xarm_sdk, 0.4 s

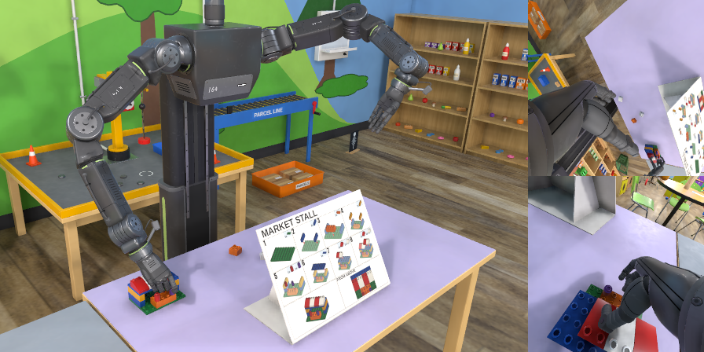R 327 -378 56, -17 37 -91, 98 2 -18, 34, tips 16 7 92, 12 71 94, 5 37 62, -8 34 56, -18 32 50. L 496 311 441, 2 -80 -60, 53 -50 69, 81, tips 13 10 103, 18 -89 104, 3 -90 105, -11 -90 102, -24 -88 86. Base. Camera 1355 -1003 865, -67 64 -37, 68 73 3
right.set_servo_cartesian([327.3, -378.5, 55.8, -169.1, -21.6, 86.8])
right.set_gripper_position(363)
right.move_thumb(15.9, 6.9, 91.7)
right.move_index(12.3, 71.3, 93.6)
right.move_middle(4.9, 36.7, 62.1)
right.move_ring(-7.9, 34.0, 55.8)
right.move_little(-17.6, 32.3, 49.8)
left.set_servo_cartesian([495.8, 311.5, 440.7, 130.9, 24.3, 21.1])
left.set_gripper_position(850)
left.move_thumb(12.6, 10.3, 103.3)
left.move_index(17.7, -89.0, 104.3)
left.move_middle(3.4, -89.5, 105.2)
left.move_ring(-10.5, -90.1, 102.1)
left.move_little(-23.6, -87.9, 85.7)
base.move(0.0, 0.0, 0.0)

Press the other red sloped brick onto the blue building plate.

right.set_servo_cartesian([334.3, -375.7, 69.1, -170.5, -21.8, 87.5])
right.set_gripper_position(373)
right.move_thumb(9.6, 6.2, 93.9)
right.move_middle(4.9, 36.7, 62.2)
right.move_ring(-8.0, 33.7, 55.4)
right.move_little(-17.4, 32.2, 49.7)
left.set_servo_cartesian([496.9, 309.0, 441.5, 131.0, 24.3, 21.1])
left.move_index(17.8, -89.0, 104.3)
left.move_middle(3.4, -89.5, 105.3)
